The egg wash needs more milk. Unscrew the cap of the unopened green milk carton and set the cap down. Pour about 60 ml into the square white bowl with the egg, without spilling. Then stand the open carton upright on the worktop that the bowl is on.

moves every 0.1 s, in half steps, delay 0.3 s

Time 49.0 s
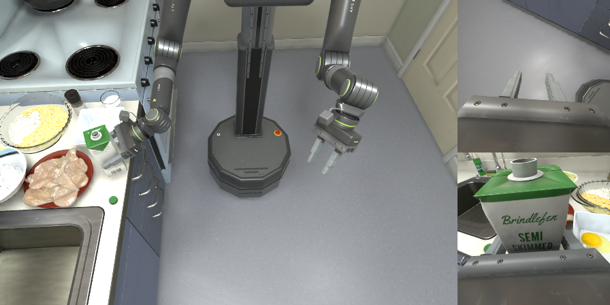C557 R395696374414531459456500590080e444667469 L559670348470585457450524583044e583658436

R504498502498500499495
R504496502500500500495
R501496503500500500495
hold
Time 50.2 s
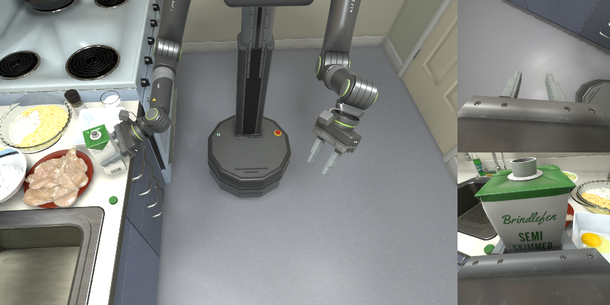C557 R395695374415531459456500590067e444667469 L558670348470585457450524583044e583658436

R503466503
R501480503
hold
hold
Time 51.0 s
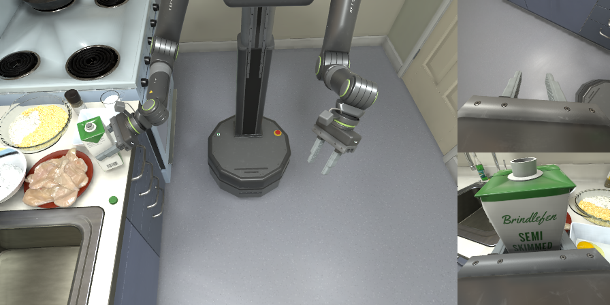C557 R395686374414531459456500590067e442666470 L558670348470585457450524583044e583658436

R504494502
hold
hold
hold
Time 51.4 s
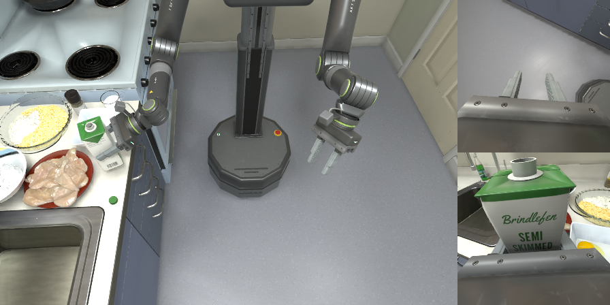C557 R395686374414531459456500590067e442666470 L559670348470585457450524583044e583658436

R503494503496500498500
R505496504493502497500
R504496506489504495500
R504498506486504492500
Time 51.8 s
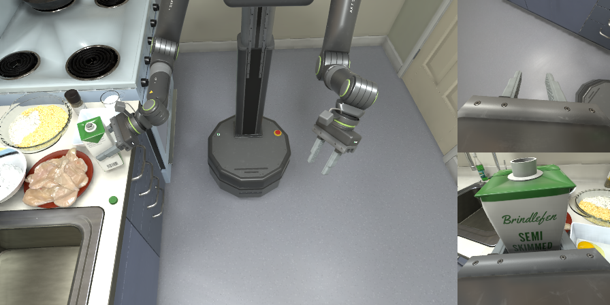C557 R395686373415531458456501590067e442666470 L558670348470585457450524583044e583658436

R504498506482504490500
R504498506479504489500
R503496508475506487500
R503496508473506486500
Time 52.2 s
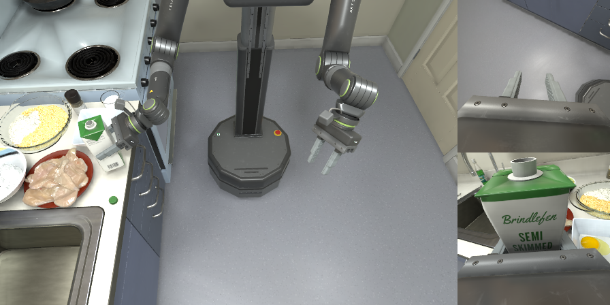C557 R396686374415532458459511591067e442666471 L558670348470585457450524583044e583658436

R506498507473506486500
R506498507474506485500
R505498509474506485500
R503498508473506486500
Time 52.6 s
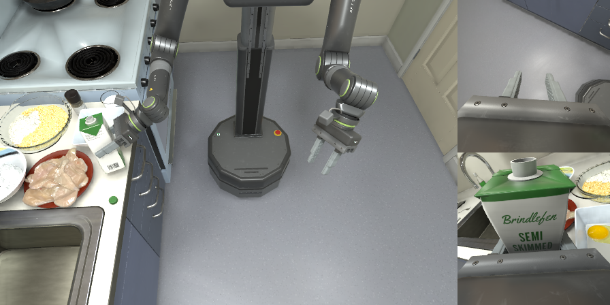C557 R396687375417532455465532588067e441666473 L558670348470585457450524583044e583658436

R503498508473506486500
R505498509473506486500
R506500507473504486500
R506500507471504486500
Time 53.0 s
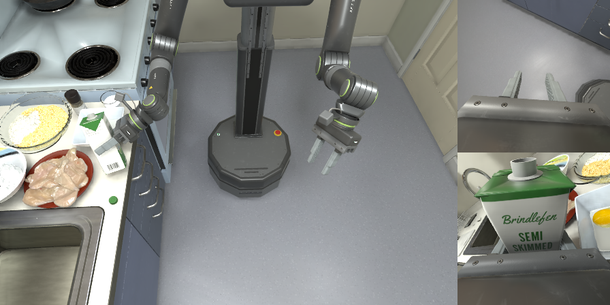C557 R396688376418532452474553581067e441666476 L558670348470585457450524583044e583658436

R505500509471502486500
R507502509473500486500
R508502508474500489500
R506500507474502489500
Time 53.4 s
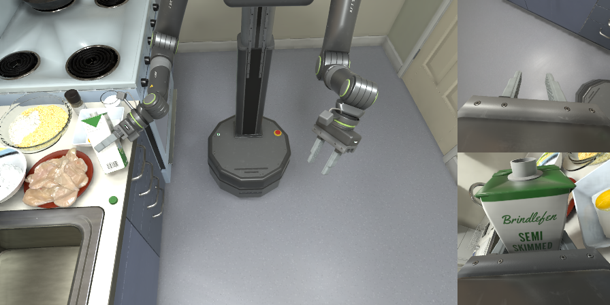C557 R397688377420531449484571568067e440667479 L558670348470585457450524583044e583658436

R506500507479500489500
R504500506483500493500
R504498506487500495500
R505498504491500496500
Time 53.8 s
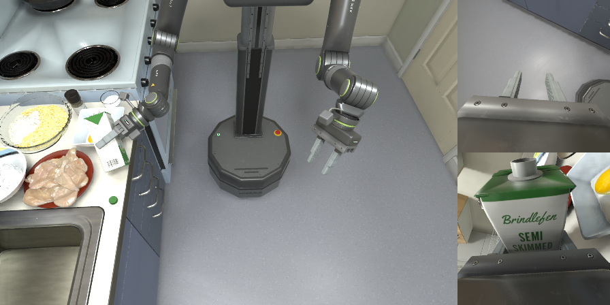C557 R398690378422528443491584553067e441667482 L558670348470585457450524583044e583658436

hold
R503496503498500499500
hold
hold
